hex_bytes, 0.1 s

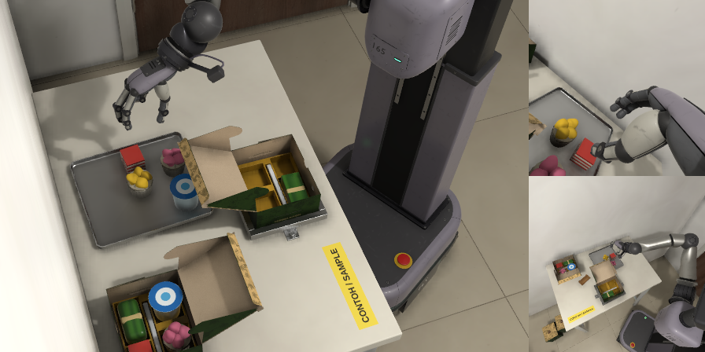R -167 1166 928, -10 95 -31, -90 -22 -37, 48, tips 12 9 105, 20 70 105, 5 70 105, -8 34 55. Base. Camera 1311, 3 82 57, 100 -4 0

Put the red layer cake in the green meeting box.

7848218E386E832804662800800800800800800800800800800800800800800800
